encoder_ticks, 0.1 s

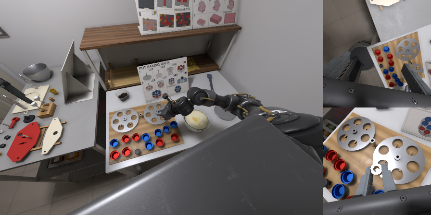R joints 30 47 -50 127 -54 -47 89, 465 -186 925, 53 39 -75, 58 -81 0, 19. L joints 145 35 -132 115 -68 37 -154, 460 300 1242, 0 0 -100, 72 -69 0, 110. Torso joints 826. Base. Head -26 54. Camera 116 -32 1512, 53 -25 -81, -43 -90 0
2394,2586,1484,3493,1439,1514,3062,19,3702,2451,547,3354,1279,2464,298,110,826,0,0,2048,1756,2666

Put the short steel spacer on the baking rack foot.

2293,2698,1537,3539,1542,1482,3078,0,3703,2451,546,3354,1279,2464,298,110,826,0,0,2048,1756,2666
